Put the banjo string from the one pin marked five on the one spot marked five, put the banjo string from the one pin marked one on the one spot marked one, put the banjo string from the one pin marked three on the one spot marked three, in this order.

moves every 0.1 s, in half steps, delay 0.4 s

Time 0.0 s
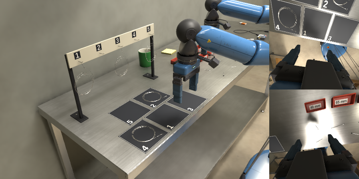C530 R590605530500600500567500574094e667558513 L538605424500600500567500574094e615569423

hold
B502505500
B506516500
L498502498 B511531500
B516542501
B518548501
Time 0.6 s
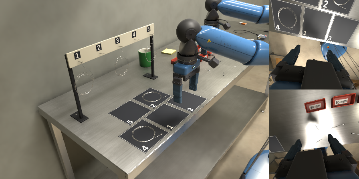C530 R590605530500600500567500574094e667558513 L538605424500600500567500574094e615569423

B518547501
B515539500
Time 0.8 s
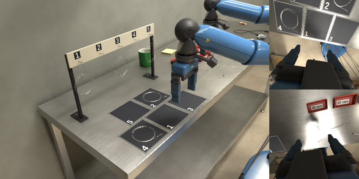C530 R587605528499600500567501574094e664558512 L535604422499600500567501574094e612569422

B510527500
B504512500
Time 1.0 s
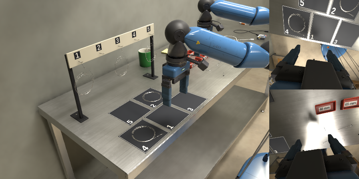C530 R576605523500600500567500574094e656558507 L525605417499600500567501574094e604569417

hold
hold
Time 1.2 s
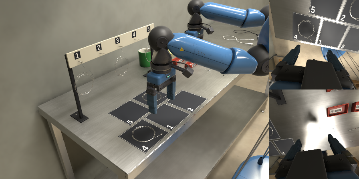C530 R564606516501600500567499574094e645558502 L513606410501600500567499574094e594569412

R504498501
hold
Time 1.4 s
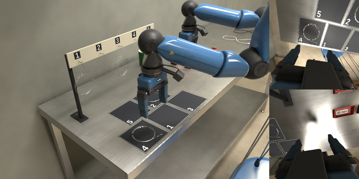C530 R559606514501600500567499574094e639558499 L508607408501600500567499574094e587569408

hold
hold
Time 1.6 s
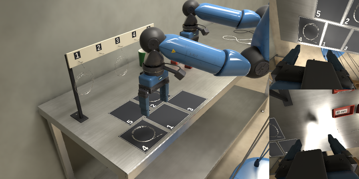C530 R561605515500600500567500574094e638558498 L510605409500600500567500574094e587569408

hold
hold
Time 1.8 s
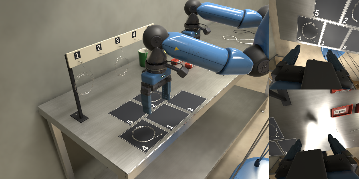C530 R562605515500600500567500574094e639558499 L511605409500600500567500574094e587569408

hold
hold
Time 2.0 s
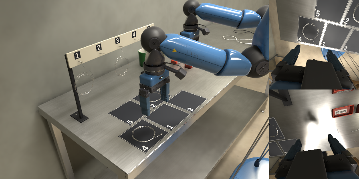C530 R561606515500600500567500574094e639558498 L510606409500600500567500574094e587569408

hold
hold
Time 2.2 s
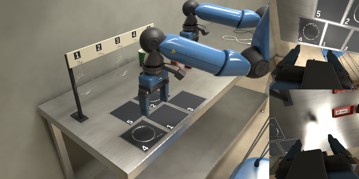C530 R561606514500600500567500574094e638558498 L510606408500600500567500574094e587569408

hold
hold
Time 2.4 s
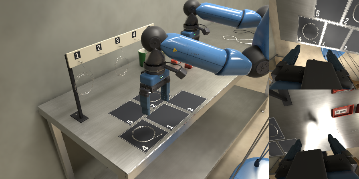C530 R562605515500600500567500574094e638558498 L510605409500600500567500574094e587569408

R507498505 L500492516505500505500
R509498509 L495484535510500513500
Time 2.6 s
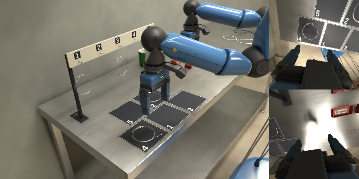C530 R561605515500600500567500574094e638558498 L510605409500600500567500574094e587569408

R512500512 L492480550517500518500
R512500514 L489476560521500521500
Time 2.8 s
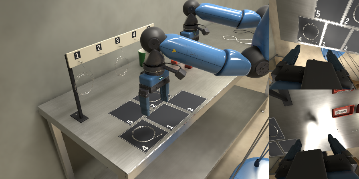C530 R561605515500600500567500574094e638558498 L510605409500600500567500574094e587569408

R513500516 L488472569522502525500
R515500516 L487470573524502527500
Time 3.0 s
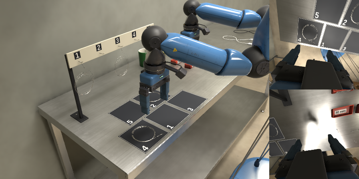C530 R562605515500600500567500574094e639559499 L510604411497600503567500574094e587569408

R517500516 L489468573524500527500
R517500518 L489466575524500527500
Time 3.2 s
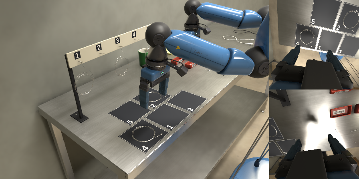C530 R563605517500600500567500574094e640559499 L509602417490599510567500574094e589570409

R517498518 L489468575524502527500
R517498518 L487468573526502526500
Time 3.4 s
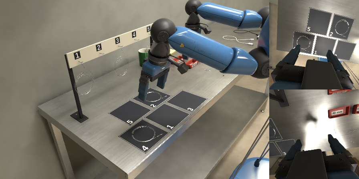C530 R564605519500600500567500574094e641560499 L507599425480596518568500574094e592571409

R515500518 L487466571526500526500
R515500518 L489466571525500529500
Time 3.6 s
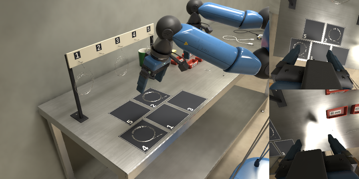C530 R566605520500600500567500574094e642560500 L506595433471592527568500574094e596572410

R515500516 L491466572525502529500
R517500516 L491466570524502527500
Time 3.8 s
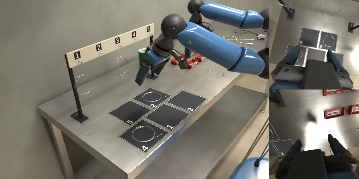C530 R568605522500600500567500574094e643561501 L505592442462586535568500573094e599572410

R515500516 L491468560522500523500
R512500514 L494474550517500520500
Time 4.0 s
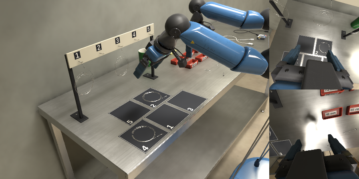C530 R570605524500600500567500574094e644562501 L503588450454578543568500573094e602573410

R510500513 L493482535512500514500
R509500509 L495488523509500509500
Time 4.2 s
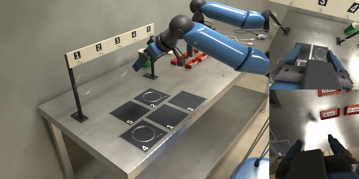C530 R571605526500600500567500574094e646562502 L502584458447568550569500573094e605573410

R505498505 L498494510
hold
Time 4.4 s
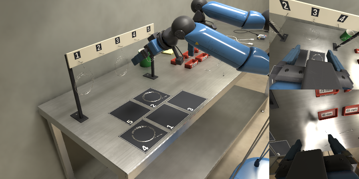C530 R573605528500600500567500574094e647563502 L502581464442560555569500573094e607574410

hold
hold
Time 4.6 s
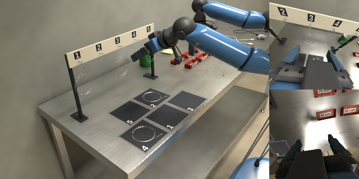C530 R574606529500600500567500574094e648563503 L501579468439555557569500573094e608574410

hold
hold
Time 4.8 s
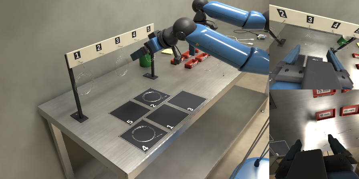C530 R575605530500600500567500574094e648563503 L501579468439553558569500573094e609574410

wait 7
L510498511502500502460
L518496524504500501460
L528496536506500501460
L536494549510498502460
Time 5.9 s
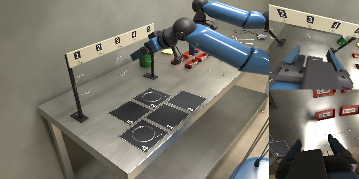C530 R575605530500600500567500574094e648563503 L501579468439553558569500573094e609574410

L544492562512498502460
L550490571512498502466
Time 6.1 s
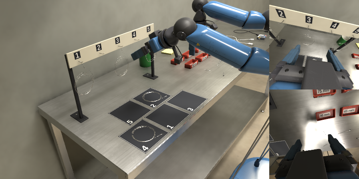C530 R574605530500600500567500574094e648563503 L502579470438552559569499573094e609574410

L551490577515498504500
L549490579517498503500
